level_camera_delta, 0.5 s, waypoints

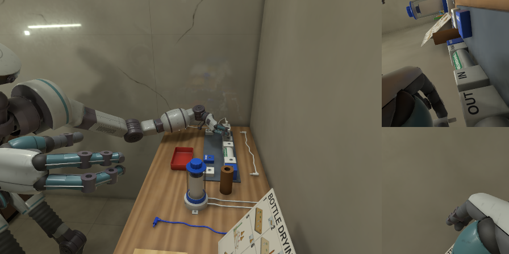R -183 214 348, 63 21 75, 76 -1 -65, 119, tips 21 -14 152, 30 130 154, 6 130 155. L 231 618 1189, 93 30 -21, 16 19 97, 0, tips 22 -45 134, 27 -72 136, 9 -56 78. Base. Camera 724, 0 44 90, 100 1 0

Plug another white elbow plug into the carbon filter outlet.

R500500500500500500500 L500515500500500499501t504489495i502510495m500500500 B500500500
